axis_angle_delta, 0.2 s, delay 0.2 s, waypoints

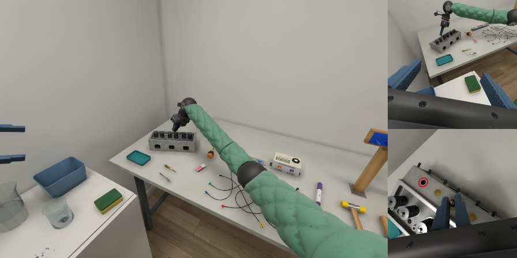R 1087 -96 87, 34 37 -86, 46 -87 -19, 11. L 687 416 328, 45 -81 -39, -88 -33 -33, 110. Camera 152 -14 636, 84 -18 -51, -21 -98 0

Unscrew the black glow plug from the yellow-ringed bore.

right position: 0.0 0.0 0.0; rotation: 0.24 -0.09 0.97 18.2; gripper: 0.0
left position: 0.0 0.0 0.0
